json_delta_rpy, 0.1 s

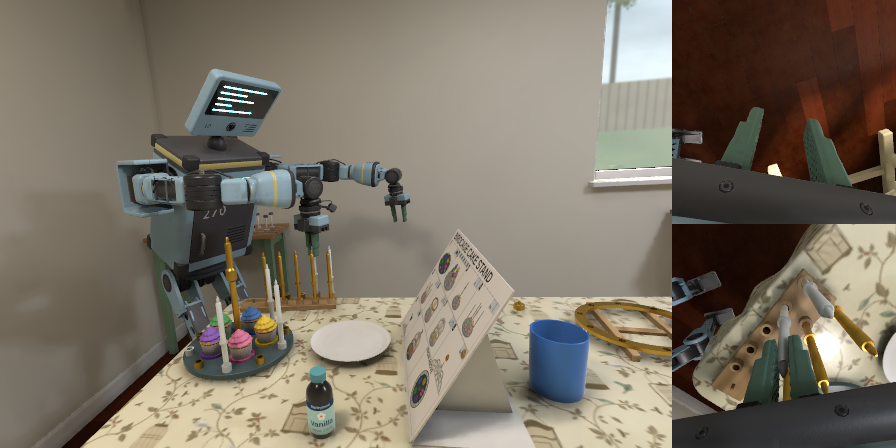R 497 35 170, -1 1 -100, 100 -5 -1, 10. L 449 708 152, 8 9 -99, 100 -1 8, 40. Base. Camera 1247 -778 470, -61 77 -19, 79 61 -6

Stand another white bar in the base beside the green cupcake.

{"right": {"position": {"x": -2.4, "y": -2.1, "z": 19.7}, "grip": 0.00}}
